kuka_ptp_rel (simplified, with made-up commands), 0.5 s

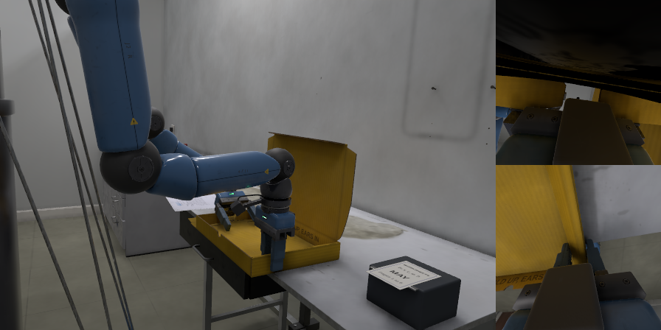R joints -7 1 92 1 -93 8, 435 -167 743, 1 2 -100, -1 -100 -2, 31. L joints 12 24 37 60 -86 59, 507 109 741, 0 -88 -47, 100 -1 0, 94. Torso joints 684. Base. Camera -4 -827 1087, 48 86 -15, 88 -48 4

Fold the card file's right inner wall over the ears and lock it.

R: PTP_REL {A1 -2.02, A2 0.19, A3 0.41, A4 -4.54, A5 -1.34, A6 1.62}
R: GRIP(8.2)
L: PTP_REL {A1 0.11, A2 0.03, A3 -0.11, A4 0.01, A5 -0.07, A6 -0.14}
